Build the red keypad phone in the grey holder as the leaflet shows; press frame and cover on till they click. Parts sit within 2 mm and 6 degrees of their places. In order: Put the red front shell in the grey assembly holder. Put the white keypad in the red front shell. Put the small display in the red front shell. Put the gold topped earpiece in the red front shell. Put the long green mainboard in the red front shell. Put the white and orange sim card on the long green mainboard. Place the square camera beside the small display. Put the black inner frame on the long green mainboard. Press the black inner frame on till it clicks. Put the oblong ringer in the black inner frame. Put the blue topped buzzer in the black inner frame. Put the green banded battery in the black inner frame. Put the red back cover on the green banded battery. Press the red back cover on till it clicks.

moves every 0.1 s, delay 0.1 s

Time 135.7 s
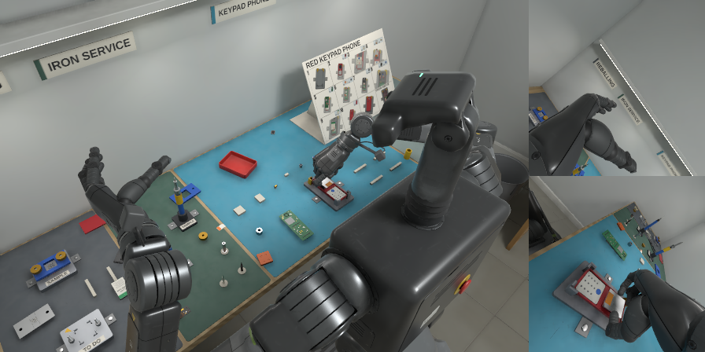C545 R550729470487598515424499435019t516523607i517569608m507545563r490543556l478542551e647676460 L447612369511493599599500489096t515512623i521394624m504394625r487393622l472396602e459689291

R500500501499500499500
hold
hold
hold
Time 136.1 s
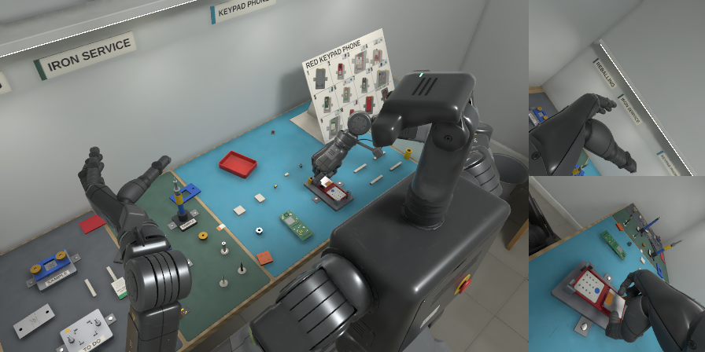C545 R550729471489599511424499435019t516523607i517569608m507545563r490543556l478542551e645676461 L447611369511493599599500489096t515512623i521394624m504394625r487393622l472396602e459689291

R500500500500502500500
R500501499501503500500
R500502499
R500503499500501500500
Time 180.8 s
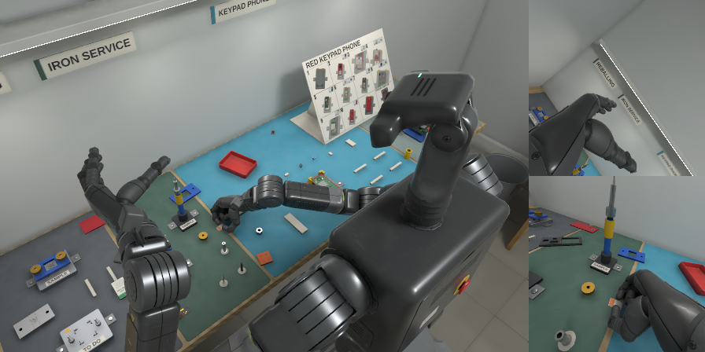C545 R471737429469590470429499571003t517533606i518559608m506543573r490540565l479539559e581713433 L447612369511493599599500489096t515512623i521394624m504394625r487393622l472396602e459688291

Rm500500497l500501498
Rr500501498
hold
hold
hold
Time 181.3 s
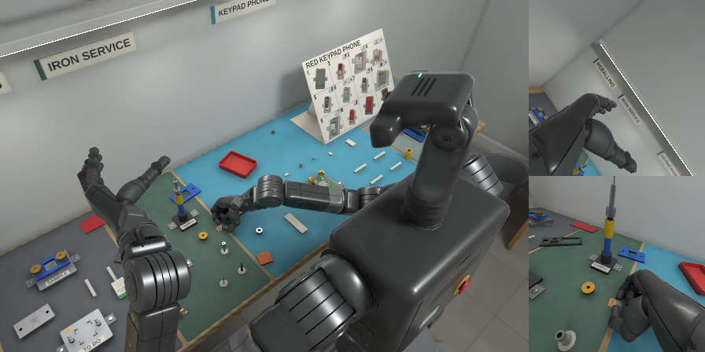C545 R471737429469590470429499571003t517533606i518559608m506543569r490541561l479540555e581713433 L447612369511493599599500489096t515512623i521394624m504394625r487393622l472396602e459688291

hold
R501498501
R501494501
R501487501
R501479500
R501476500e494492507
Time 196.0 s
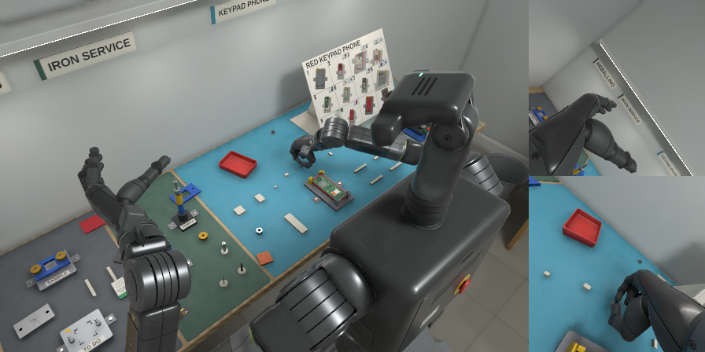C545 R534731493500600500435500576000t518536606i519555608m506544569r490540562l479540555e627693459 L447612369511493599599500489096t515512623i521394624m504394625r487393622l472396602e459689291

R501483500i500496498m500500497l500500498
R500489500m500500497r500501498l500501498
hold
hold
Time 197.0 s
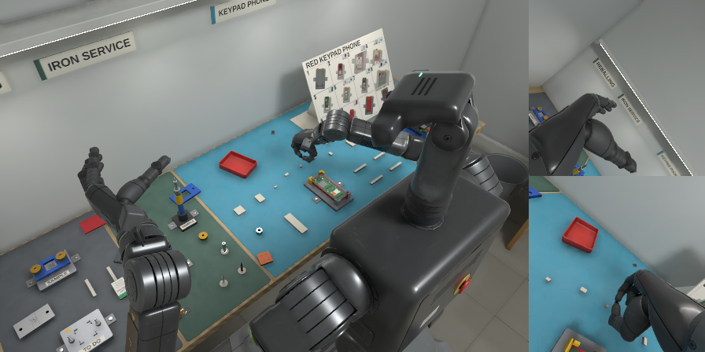C545 R535724492500600500435500576000t518536606i519555608m507545564r490541558l478541552e628691460 L447612369511493599599500489096t515512623i521394624m504394625r487393622l472396602e459689291

R526494464
R526504464500501500500
R521514470499501500500
R513518482
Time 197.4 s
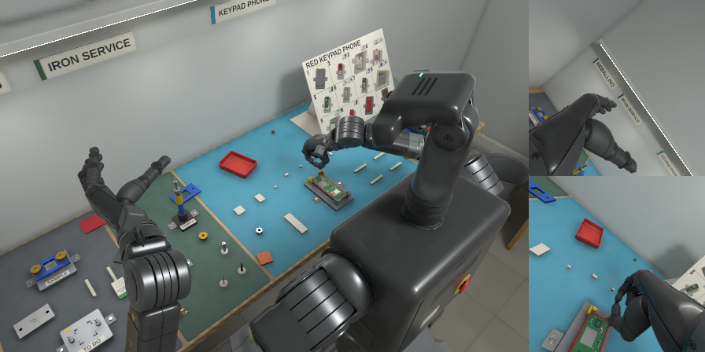C545 R544722480500600501435500576000t518536606i519555608m507545564r490541558l478541552e638689457 L447612369511493599599500489096t515512623i521394624m504394625r487393622l472396602e459689291

R506517491
R502514497500500500500
R500509500
R500505500
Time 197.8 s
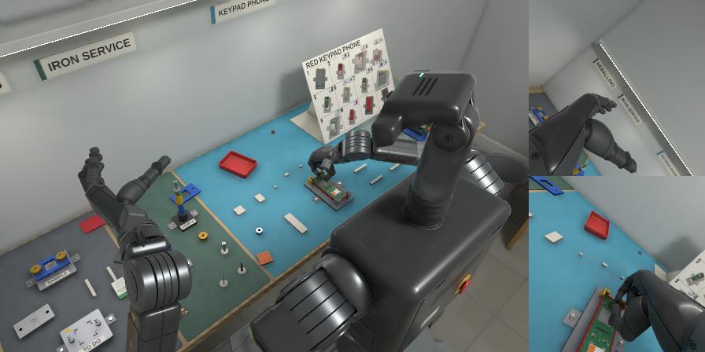C545 R547728474500600500436500577000t518536606i519555608m507545564r490541558l478541552e642691454 L447612369511493599599500489096t515512623i521394624m504394625r487393622l472396602e459689291

hold
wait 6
R500500501
R499502501
R500504501
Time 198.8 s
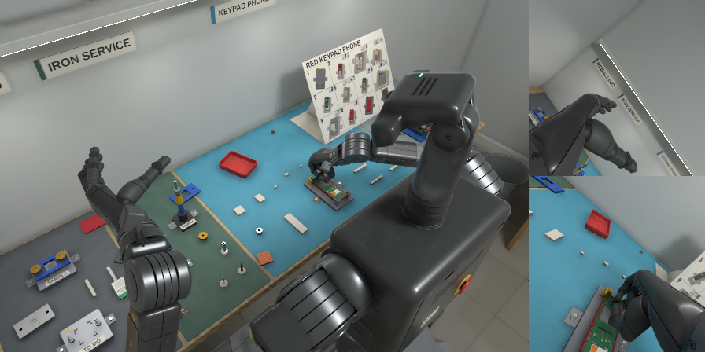C545 R547729474500600500436500577000t518536606i519555608m507545564r490541558l478541552e642691454 L447612369511493599599500489096t515512623i521394624m504394625r487393622l472396602e459689291

R500504500
hold
hold
hold
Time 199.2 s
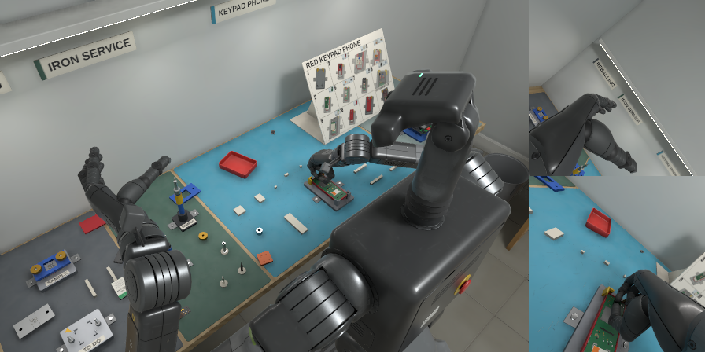C545 R547731474500600500436500577000t518536606i519555608m507545564r490541558l478541552e642692454 L447612369511493599599500489096t515512623i521394624m504394625r487393622l472396602e459689291

Rt500503499r500501500
hold
hold
Rt500502499i500498499
Rt500500499i500501500r500499500
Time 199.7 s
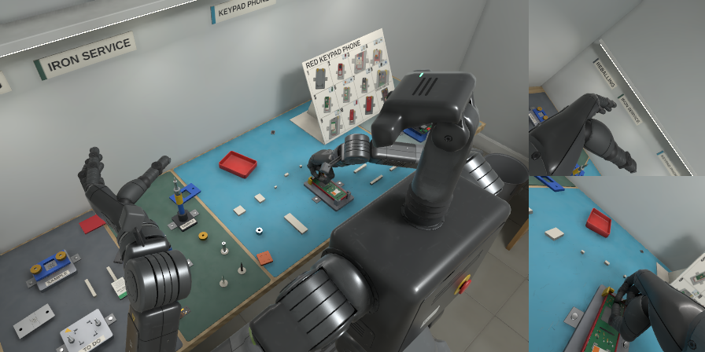C545 R547731474500600500436500577000t518535607i519555608m507545564r490542558l478541552e642692454 L447612369511493599599500489096t515512623i521394624m504394625r487393622l472396602e459689291

Rt500499500
Rt500498500i500502500
Rt500497500i499505500m500500502r500500502l500499501
Rt500499500m500499505r500498503l501498503
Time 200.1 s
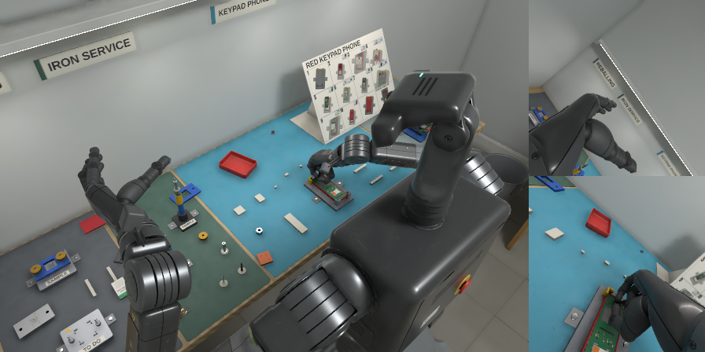C545 R547731474500600500436500577001t518535606i519556608m507545564r490541558l478541552e642692454 L447612369511493599599500489096t515512623i521394624m504394625r487393622l472396602e459689291

Rm500500506r500499506l501498503
Rm500500506l501499505
R501494501m500500502
R502484502m500500502r500500502l500500503e501490506
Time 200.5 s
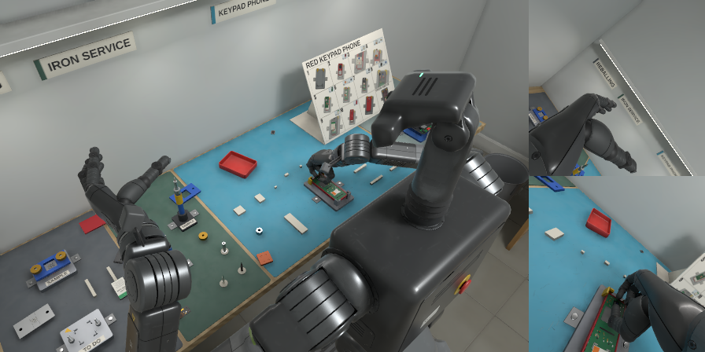C545 R547731474500600500436500577004t518534606i518561608m507544571r490540563l479539556e642692454 L447612369511493599599500489096t515512623i521394624m504394625r487393622l472396602e459689291

R505476505m500500502r500500502l500500502
R508473507
R508478507m500500502
R505488504
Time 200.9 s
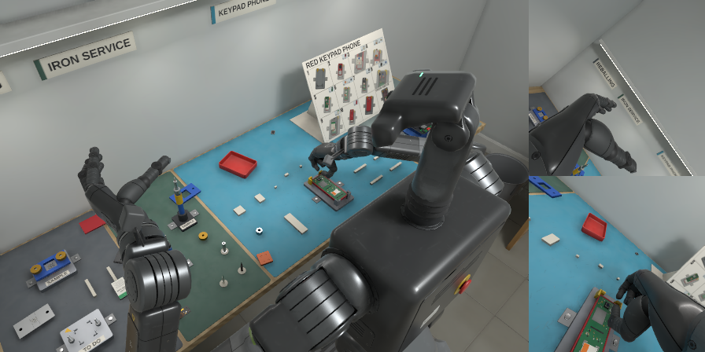C545 R549723476500600500436500577004t518534606i518561608m507544573r490540566l479539559e643687456 L447612369511493599599500489096t515512623i521394624m504394625r487393622l472396602e459689291

hold
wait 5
R500499501 Lm500501500
Li498500500m500515500r500508501l500501501
Li496500500m500547485r500538496l502520507
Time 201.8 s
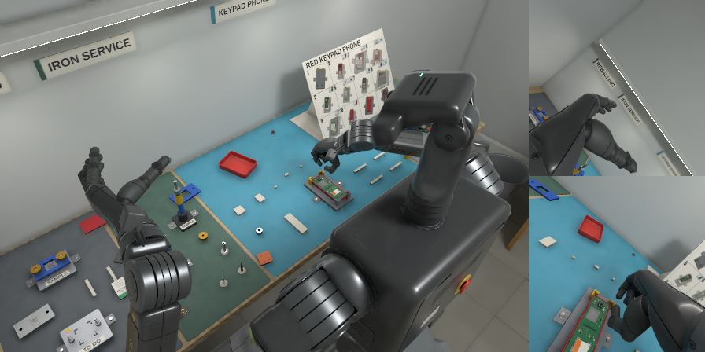C545 R550720477500600500436500577004t518534606i518561608m507544574r490540566l479539559e644685457 L447612369511493599599500489096t515512623i521394624m504394625r487393622l472396602e459689291

Li495500500m501554465r502562471l505552498
Lm502539454r502552451l507561471
Li498500500m502516466r503524452l505539452
Lr501504474l502512465
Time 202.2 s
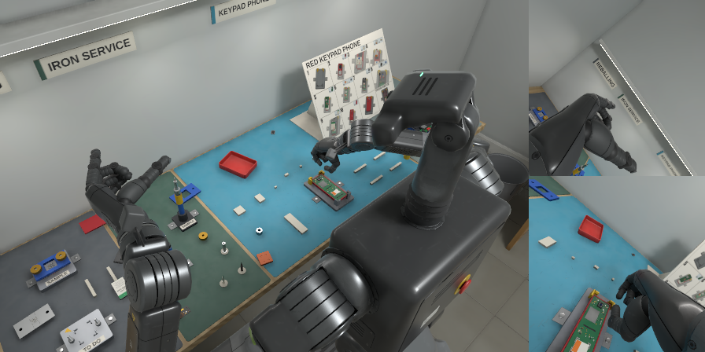C545 R550720477500600500436500577004t518534606i518561608m507544574r490540566l479539559e644685457 L447612369511493599599500489073t515512623i516396624m505452591r489456593l477450598e459689291

Ll500499484
Lm500500498r500500498
Lm500500499l500499497
L499500502
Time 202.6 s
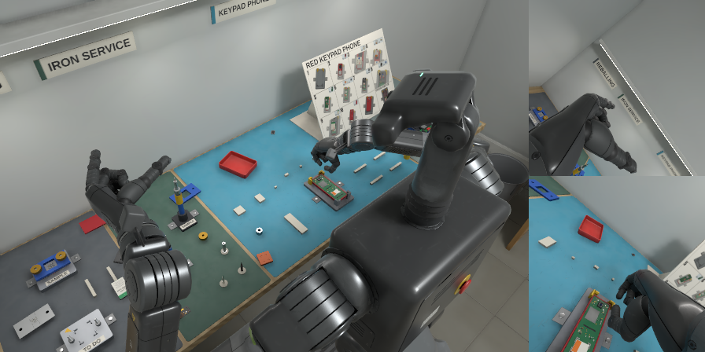C545 R550720477500600500436500577004t518534606i518561608m507544574r490540566l479539559e644685457 L447612369511493599599500489072t515512623i515394624m506456574r490460567l478461561e459689291

L498502505498500500500
L497504508497500500500e497499504
L495506512496500500500e495499508
L494507515495500500500e494499510
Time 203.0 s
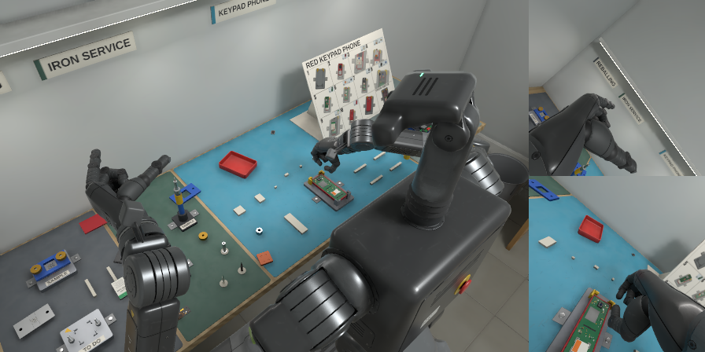C545 R550720477500600500436500577004t518534606i518561608m507544574r490540566l479539559e644685457 L447613371511496599599500489072t515512623i515394624m506456574r490460566l478461560e459688291

L493509519493500501500e494496509
L492511521492499501500e493496511
L492514524491499502500e492496512
L492516527489499502500e491495514
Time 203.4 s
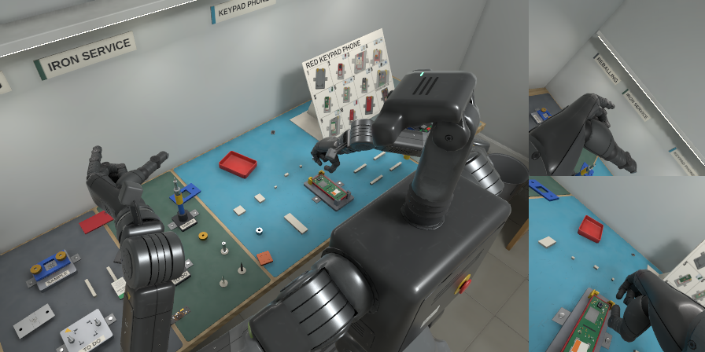C545 R550720477500600500436500577004t518534606i518561608m507544574r490540566l479539559e644685457 L444617378511505599599500489072t515512623i515394624m506456574r490460566l478461560e456687295

L492518529488500503500e491493514
L493519531487500504500e491492516
L494522532485499504500e489491516
L495523533484499505500e489488517
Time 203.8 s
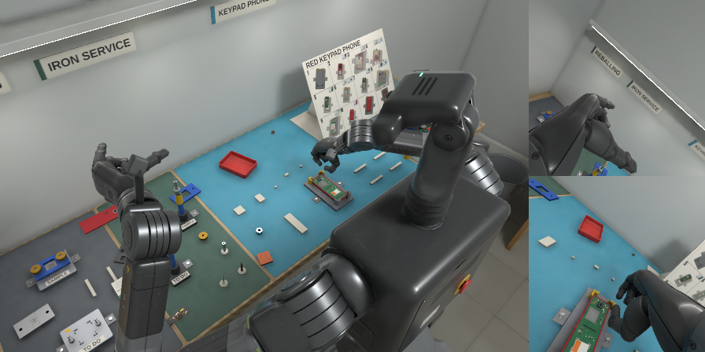C545 R550720477500600500436500577004t518534606i518561608m507544574r490540566l479539559e644686457 L441625389510522597599503489072t515512623i515394624m506456574r490460566l478461560e453685301

L495525532483498507500e490488517
L495525531483498508500
L495526530482498509500
L495527528481498509500e491485516
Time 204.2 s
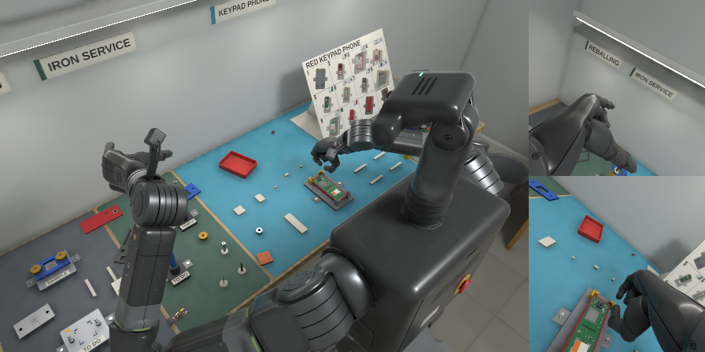C545 R550720477500600500436500577004t518534606i518561608m507544574r490540566l479539559e644685457 L438636402505544590599510490072t515512623i515394624m506456574r490460566l478461560e449680308

L495527525480498511500e491483515
L495526522480497512500e491482513
L494525518481496512500e492483514
L494523515482496512500e494484513
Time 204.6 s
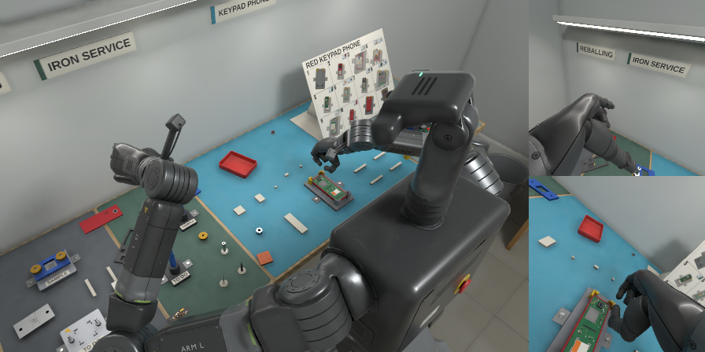C545 R550720477500600500436500577004t518534606i518561608m507544574r490540566l479539559e644686457 L436648411494566575597522489072t515512623i515394624m506456574r490460566l478461560e446674314

L492523512481496513500e494484512
L491520509482496513500e495483511
L491518506483496513500e495484509
L491515503485496512500e496485507
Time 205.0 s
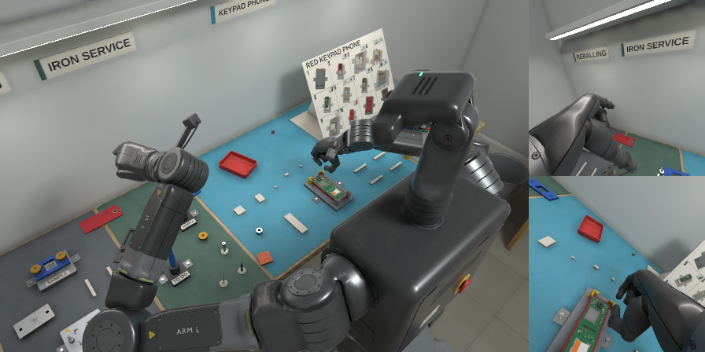C545 R550720477500600500436500577004t518534606i518561608m507544574r490540566l479539559e644685457 L432657415477579556593536487072t515512623i515394624m506456574r490460566l478461560e443668319

L490513501486496512500e497486506
L490510499487496511500e497487505
L491508499489497510500e498488505
L492507498490497508500e498490504
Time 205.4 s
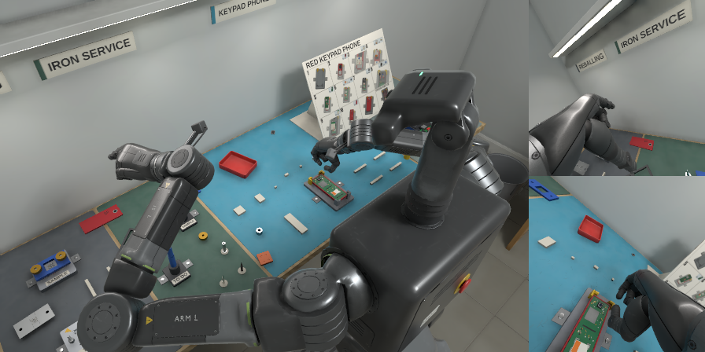C545 R550720477500600500436500577004t518534606i518561608m507544574r490540566l479539559e644685457 L427662415462583540587547484072t515512623i515394624m506456574r490460566l478461560e442662321

L493504497492497507500e499492504
L494503497494498506500e499493502
L496502498495499505500e499495501
L497500498497499503500
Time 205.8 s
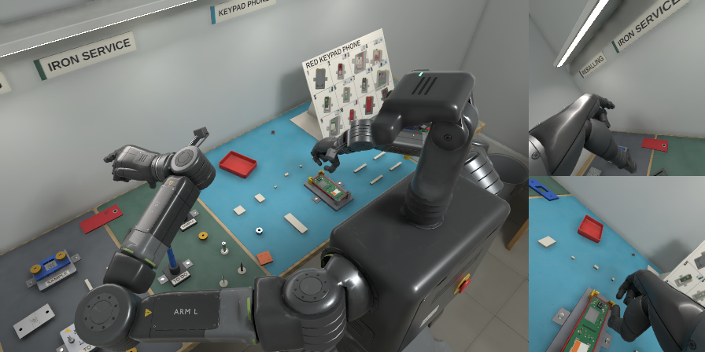C545 R550720477500600500436500577004t518534606i518561608m507544574r490540566l479539559e644685457 L424664414453583530582554482072t515512623i515394624m506456574r490460566l478461560e442659323

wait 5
L501499499
hold
hold
L501499499
hold
hold
R501486499 L509493505t500496501i500504501
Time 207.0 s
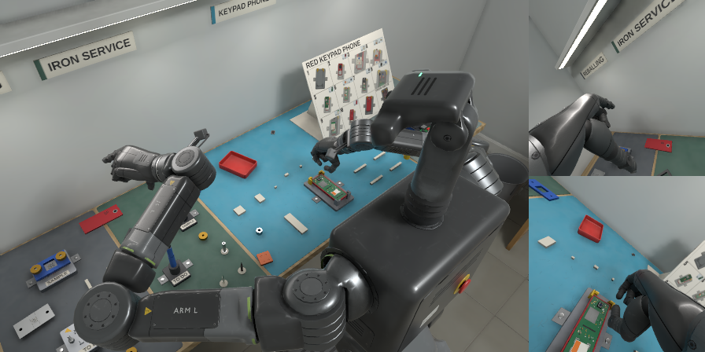C545 R550720477500600500436500577004t518534606i518561608m507544574r490540566l479539559e644686457 L424664413451583528582555481072t515512623i515394624m506456574r490460566l478461560e441658323

R501470499501500500500 L519488512502500499500t500490502i500509502
R500450500504500501500 L535487524505501496500t500489501i500512501
R501439500507500502500 L546492532507501493500t500489500i500513496e506500547
R501430498509500504500 L555496538509501491500t500490495i500511492e510502555
